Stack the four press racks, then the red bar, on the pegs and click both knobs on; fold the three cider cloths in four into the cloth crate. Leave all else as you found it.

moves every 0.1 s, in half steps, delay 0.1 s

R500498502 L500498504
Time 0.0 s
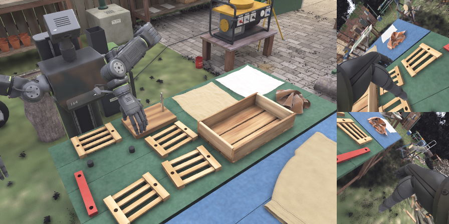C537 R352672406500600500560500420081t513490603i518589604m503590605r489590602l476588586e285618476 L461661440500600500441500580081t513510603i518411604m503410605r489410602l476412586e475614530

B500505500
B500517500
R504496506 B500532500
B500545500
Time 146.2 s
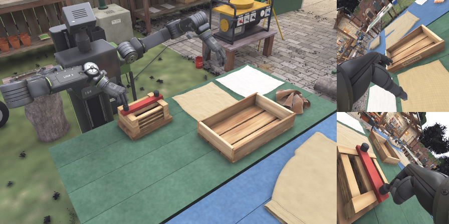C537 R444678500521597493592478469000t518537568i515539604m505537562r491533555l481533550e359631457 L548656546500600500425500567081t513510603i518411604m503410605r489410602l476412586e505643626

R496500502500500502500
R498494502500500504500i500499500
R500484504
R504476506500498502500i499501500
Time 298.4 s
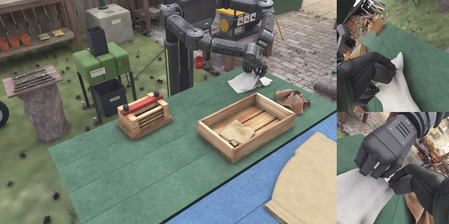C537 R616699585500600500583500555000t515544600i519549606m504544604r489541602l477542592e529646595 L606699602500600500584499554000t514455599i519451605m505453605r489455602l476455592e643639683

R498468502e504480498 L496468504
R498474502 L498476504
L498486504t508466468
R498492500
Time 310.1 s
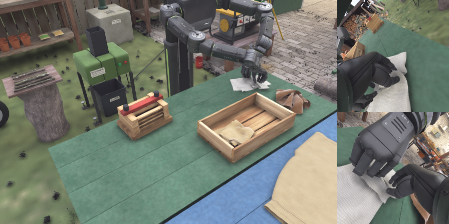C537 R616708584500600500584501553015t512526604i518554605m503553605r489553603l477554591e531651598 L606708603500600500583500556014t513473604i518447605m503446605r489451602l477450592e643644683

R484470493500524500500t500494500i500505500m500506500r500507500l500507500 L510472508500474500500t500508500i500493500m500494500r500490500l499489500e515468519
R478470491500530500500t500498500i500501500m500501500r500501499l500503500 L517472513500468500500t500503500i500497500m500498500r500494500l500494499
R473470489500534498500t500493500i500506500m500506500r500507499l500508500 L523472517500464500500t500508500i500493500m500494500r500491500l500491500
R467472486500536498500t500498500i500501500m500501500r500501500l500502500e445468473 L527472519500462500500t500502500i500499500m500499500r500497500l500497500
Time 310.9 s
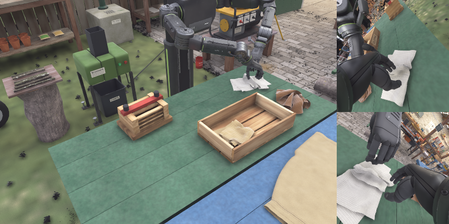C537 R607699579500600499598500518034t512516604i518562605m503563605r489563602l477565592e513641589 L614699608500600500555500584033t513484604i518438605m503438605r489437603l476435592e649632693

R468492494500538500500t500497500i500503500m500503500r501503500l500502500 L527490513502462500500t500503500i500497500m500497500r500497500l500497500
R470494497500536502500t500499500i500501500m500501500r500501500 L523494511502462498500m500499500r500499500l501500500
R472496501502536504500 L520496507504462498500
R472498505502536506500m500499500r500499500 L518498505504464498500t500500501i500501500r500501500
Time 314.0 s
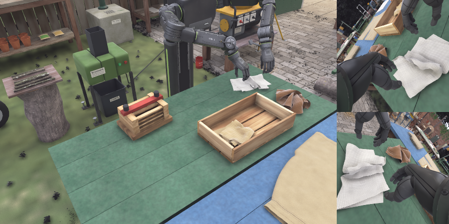C537 R593699579497600502581503441031t513518604i518561605m503562605r490563602l476565592e503631587 L628700593500600505496495600035t513484605i518437606m503436605r489437603l477435592e643626682

R515518479494524494500m500501500 L502514424490510498500
R519522479496520496500 L499518434494508498500
R519530481498518498500 L497522444496506500500
R517532483500516500500 L494526452
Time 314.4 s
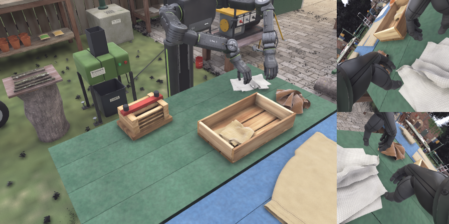C537 R597703575500600500572500431033t513517604i518562605m503563605r490563602l476565592e508635587 L628703581500600501501499600034t513484605i518438605m504438605r489437603l477435592e637634674

R511534488500512500500 L494528464498502500500
R506530496 L495528478498502500500
R502528500 L496528490
R500526502498502500500 L498528498
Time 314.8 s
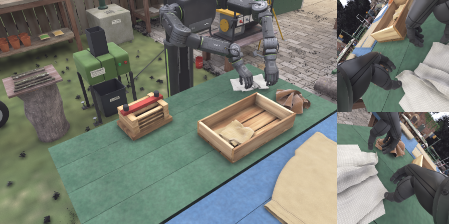C537 R598709574500600500568500427033t513517604i518562605m503563605r490563602l476565592e511638588 L628708575500600501503499600034t513484605i518438605m504438605r489437603l477435592e632640669

R500526504 L500528502
R498526504 L500528504
R498522502 L500526504
R498518502 L498524504
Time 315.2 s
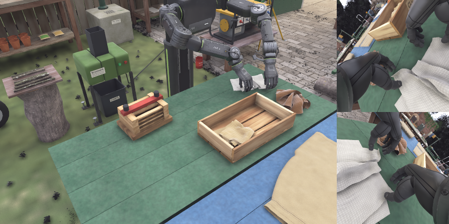C537 R598714574500600499568500426033t513517604i518562605m503563605r490563602l476565592e511641589 L628713575500600501503499600034t513484605i518438605m504438605r489437603l477435592e631644669

R500512502 L498520504
R500508502 L498514504
hold
hold
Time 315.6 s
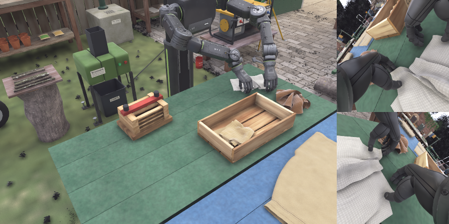C537 R598715574500600499568500426033t512517604i518562605m503563605r490563602l476565592e512642589 L628716575500600500503500600034t512484605i518438605m504438605r489437603l477435592e630646668

hold
R500502500t500499501 L500504502
Lt500499500
Rt500501500i500498500m500497500r500497500l500497500 L500502502t500497500i500502500m500502500r500503500l500501500
Rt501511498i500494499m500497499r500494500l500494500 Lt501493499i500503500m500501500r500506500l500506500
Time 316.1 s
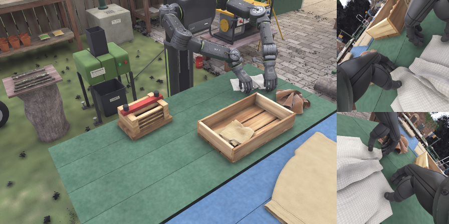C537 R598715574499600499568500427033t512517605i518562605m503563605r490563602l476565592e512642589 L628716575500600501503499600034t512484605i518438605m504438605r489437603l477435592e630646668

Rt500502500i500498500m500498500r500498500l500498500 Lt502478494i500511498m500505499
Rt501512497i500495499m500498499r500496500l501496500 Lt500494499i500502500m500501500r500502500l500503500
R498500502t500497501i500502501m500500501r500502500l501501500 Lt501486496i500507498m500505499r500504500l500504500
R498500502t500496501 Lt501488496i500508498m500506499r500504500l500505500
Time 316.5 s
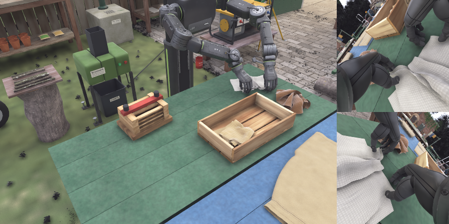C537 R598716574499600499568500427022t513524603i518558605m503560605r490558602l477560592e512643589 L628716575500600501503499600015t513471602i518445604m504441604r489442603l477441592e630646668

Rt500496502i500500501m500499501r499500500l500499500 Lt501489497i500507498m500505499
Rt500502500i500497500m500499500r500494500l500495500 Lt500495499i500504500m500503500r500503500l500503500
Rt501513497i500491498m500496499l500494500 L498500504t500502502i500501501r500503500l500503500
Rt500498501i500499500m500498500r501500500l500501500 Lt499504502i500500501r500504500l500503500
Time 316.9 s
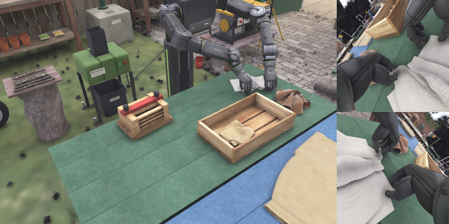C537 R598715574499600499568500426023t512523604i518557606m503559605r489557602l477558592e512642589 L628716575500600501503499600003t514463600i518450604m504446604r489447603l477446592e630646668

Rt500495501m500499500r500503500l500503500 L498502504t499505502l500503500
Rt500491502 Lt499505502m500501501r500503500l500503500
Rt500492501i500502500l500501500 Lt500505502i500499501
Rt500493501 Li500498501
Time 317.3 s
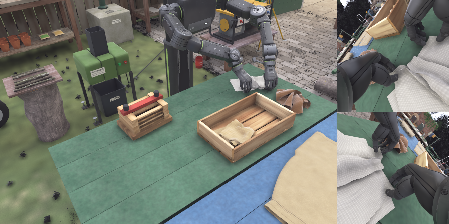C537 R598715574500600499568500426021t513523604i518557606m503558605r490558602l477560592e512642589 L628716575500600500503500600006t513467602i518450604m504447604r489451603l477449592e630646668

Rt500498501i500498500m500498500r500497500l500498500 Lt500504501
Rt501508498i500495499m500498499r500493500l500493500 Lt500504501m500499500r500499500l500498500
Rt500502500i500498500m500498500r500498500l500498500 Lt500506501i500496500r500495500l500495500
Rt501513497i500495499m500497499r500495500l500495500 Lt500507502i500495501m500498501r500493500l500493500
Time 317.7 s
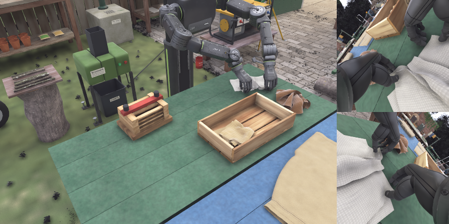C537 R598715574499600499568500426019t513524604i518554605m503556605r490554602l477556592e512642589 L628716575500600500503500600008t513469603i518450605m504447605r489451603l477449592e630646668

Rt500498501i500501501m500499501r500502500l500502500 L498502502t500508502
Ri500501500 Lt499508502i500496501
Rt500497501i500500501m500499500r500501500l500501500 Lt500504501i500499500m499500500r500502500l500502500
Rt501510497i500493498m500497499r500494500l500494500 L500502504t500503501i500501500m500502500r500502500l500502500
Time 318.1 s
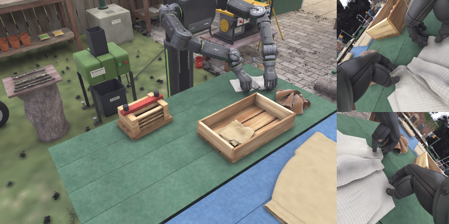C537 R598715574500600499568500426015t513527604i518554605m503555606r490555602l477557592e512642589 L628716575500600500503500600015t513473604i518445605m504446606r489445603l477443592e630646668

Rt502523491i499486496m500493497 Lt500501501m500501500r500503500l500503500
Rt503526488i499486494m500493497 Lt501492498i500505499m500503499r500505500l500505500
R500500500t501513495i500493498m500496499r500497500l500497500 Lt502483494i500510497m500505498
Rt501505499i500495499m500500501r500498500l500498500 Lt501485494i500508497r500504499l500504500
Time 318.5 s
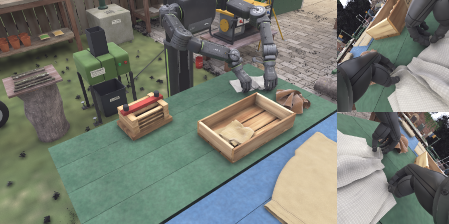C537 R598716574500600499568500426000t513539600i517549604m503548603r490549602l477550592e512643589 L628716575500600501503499600009t513470604i518448605m503448605r489449603l476448592e630646668

R500500502t501500500i500496499m500501501 Lt500494498i500503499m500502499r500503499
Rt500498501i500496499m500500501r500497500l500498500 Lt500500501i500501500l500502500
Rt500497502i500497500l500498500 Lt500502501i500499501m500499501
R500502502t500496502i500498500m500500501 Lt500503501
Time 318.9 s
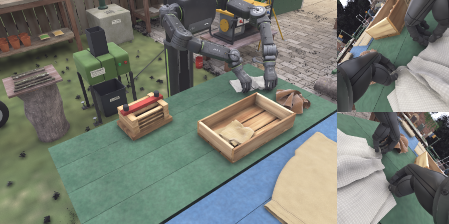C537 R598716574500600499568500426000t513538601i518549605m503549604r489546602l476548592e512643589 L628716575500600500503499600001t513464602i518451604m503450604r489453602l476451592e630646668

Rt501496502 L498502504r500501500l501501500
Rr500499500l501498500 Lt500503501
R498502502 Lt499503501
Rt500497501 Li500499500
Rt500496501 Lt500502501
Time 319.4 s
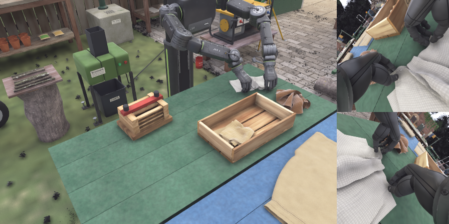C537 R598716574500600499568500426000t512536603i518548605m503549605r490544602l477545592e512643589 L628716575500600500503500600003t513466603i518451604m503450605r489454602l477452592e630646668

Ri500501500r500501500l500502500 Lt500497500i500502500m500501500
Rt500494502m500501500r500504500l499505500 Lt501492497i500505499m500503499
Rt500493502i500502500r500506500l500506500 L498502502t501490496i499506498
Rt500495502i500501500r500503500l500503500 Lt501488495i499507497m500504498r500501500l500501500
Rt501506498i500495498m500497499r500497500l500496500 Lt503478488i499513494m501507497
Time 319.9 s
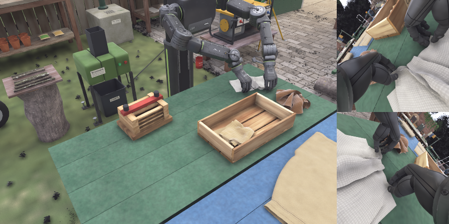C537 R598716574500600499568500426003t512534603i518549605m503550605r490548602l477550592e512643589 L628716575500600500503500600000t513464602i517452604m503452604r489454602l477452592e630646668

R498502502t503517493i499488496m500494498 L500500504t505469480i499519491m501509496
Rt504527485i499483493m500491496 Lt506469479
R500500500t505530481i499482491m501491496r500498500 L500502502t507466474i499522489m500511495r500501500l500501500
Rt508538466i498474484m501487493r500498500 Lt509462466i498527485m500513493
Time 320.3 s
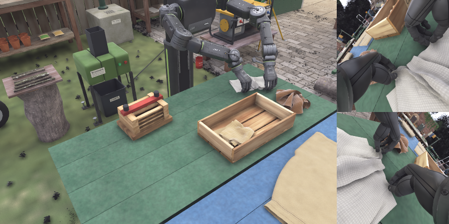C537 R598716574500600499568500426000t513539601i519546604m503546604r490545602l477545592e512643589 L628716575500600500503500600000t513461601i519452604m504453604r489455602l477453592e630646668

R500500502t508537465i496473483m501487493l500499500 Lt509462465i497527484m501514493r500502500l500501500
Rt509537466 Lt510462465i498528484l500502500
R500502502t509537466i497472483m500486493r500499500l500498500 L500500502t510462465i498529484
Rr500499500 Lm503513494r500501500
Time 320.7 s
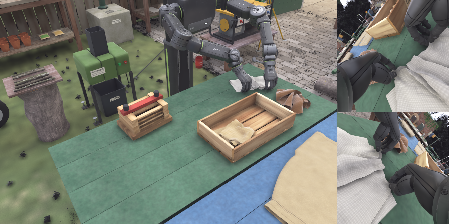C537 R598716574500600499568500426000t513542601i519546605m504546604r489543602l476544592e512643589 L628716575500600500503500600000t512460601i518452605m501455603r489457602l477455592e630646668

Rt509537465i497471482m500486492r500498500 L498502504i498529483
Rm501486492 Lt510461464i498530482m503513493r500501500l500501500
Rl500499500
Li497530482
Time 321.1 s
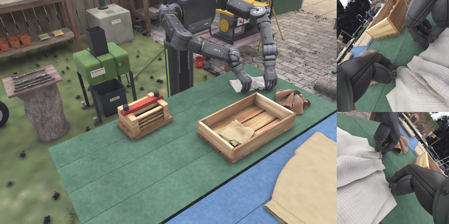C537 R598716574500600499568500427000t513542600i518547605m503543603r489541603l476543592e512643589 L628716575500600500503500600000t512460601i518452605m503455604r489458602l477456592e630646668

Rt509537465i497470482 L500502502t510461464m502514492r500501500
Rm502488493 Ll500501500
hold
R498504502t509538464r500499500l501499500
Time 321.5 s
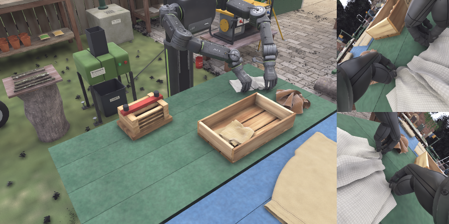C537 R598716574500600499568500426000t513542601i518546605m502542603r489541603l477542592e512643589 L628716575500600500503500600000t512459601i519452605m502455604r489458602l477457592e630646668

Ri497470481m502488493
hold
Ri497469481
hold
Rm501487493
hold
Rr500499500
Rt509539463m501487492l500499500
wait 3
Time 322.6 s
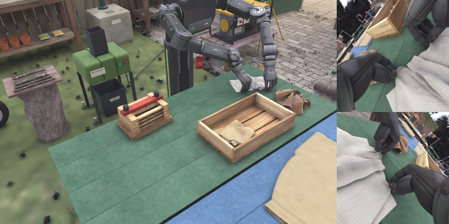C537 R598716574500600499568499426000t513542601i518546605m503542604r489539602l477540592e512643589 L628716575500600500503500600000t512459601i519452605m502455604r489458602l477457592e630646668

Ri497468480
hold
R498500500502500500500 L500496504502498500500
R498494500504500502500 L502490508504496500500
R498482498504500504500 L507478512504490500500
R496468498506500504500 L509466518506486500500i497531482
R496458500506500504500 L511456525506484500500
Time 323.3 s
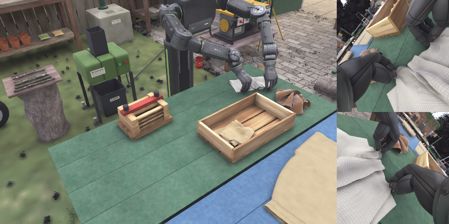C537 R598714573498600501568502427000t513542601i518547606m503542604r489539602l477540592e511641589 L629714576500600502499498600000t512459601i519451605m502455604r489458602l477457592e632643669

R494454500508500504500 L511454531508484500500
R496450500506500506500 L512452533508482500500t510461463i497531481r500501500
R494446500506502506500 L514452537508480500500m502514492
R492440502506502506500e496464498 L514448543506480500500e523448525
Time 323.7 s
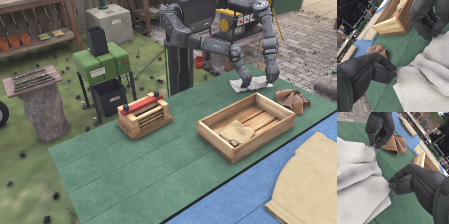C537 R597707573495600505568507427000t513543601i518547606m503542604r489539602l477540592e510637588 L631706581499600507489493599000t512459601i519452605m502456604r489459602l477457592e636635673

R488436503506504504500e492460498 L516446549506480500500e524444533
R486432505506504504500 L515444555506480502500e524442535
R484430507 L513442559506480502500e524446539
R484430509504502504500 L511440561506480502500e522448541
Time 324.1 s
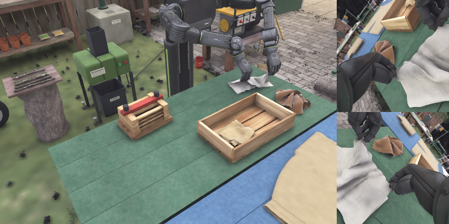C537 R595696573493599509566511425000t513543601i518547606m503542604r489539602l477540592e508630588 L634697589498600510477490597000t513459601i519451605m503456604r489459602l477457592e640624679

R483430511504502504500 L509440561506478500500e520452543
R483432513 L507438556506480500500
R483432515502504502500 L505436554506482500500t510461463
R483432517 L504434552504484502500
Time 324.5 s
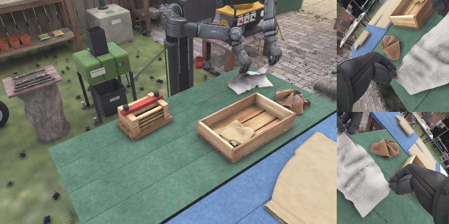C537 R592684575491599511564514425000t513543601i518547606m503542604r489539602l477540592e505624588 L635687599496599512465487593000t513459601i519451605m503456604r489459602l477457592e644616688

R481432519500504500500 L502430552502484502500
R479432521e484464505 L500428552500486500500
R479432523500502500500e486450509 L498426550500486500500
R481432523500502500500e487442513 L494426548502486500500
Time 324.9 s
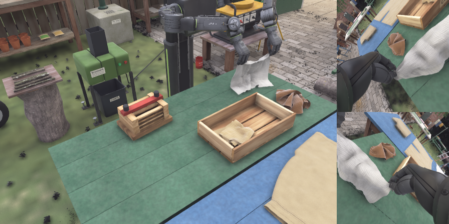C537 R589672578491599511563514424000t513543601i518547606m503542604r489539602l477540592e501617589 L636675608494599512457487589000t513459601i519451605m503456604r489459602l477457592e646609697

R481432523e489434518 L492426544502486500500
R481432525500502502500e489434521 L486426539502488500500
R481432525e489434523 L484426537e492462532
R481434525500502500500e489438525 L480424535500496500500e492464532
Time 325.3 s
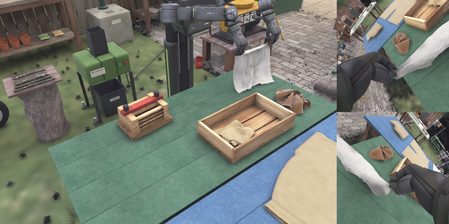C537 R586660582491599511562514423000t513543601i518547606m503542604r489539602l477540592e499606592 L634663615493599512450486585000t513459601i519451605m503456604r489459602l477457592e646602704

R481434525502504500500e487440527 L480422535500496500500e493466530
R483438525e487450523 L480428531e491470526
R485444521e489458523 L483436527502496500500
R487456517e491464520 L485450523
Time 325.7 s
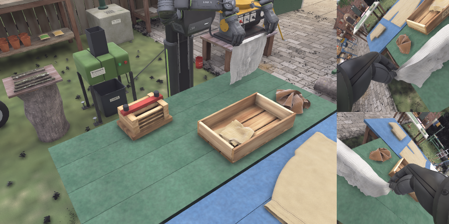C537 R583650586491599511561514422000t513543601i518547606m503542604r489539602l477540592e496596596 L631650621493599512448487584000t513459601i519451605m503456604r489459602l477457592e644596709

R489466514e493470518 L487460517
R492478510e497480512 L491474512
hold
hold
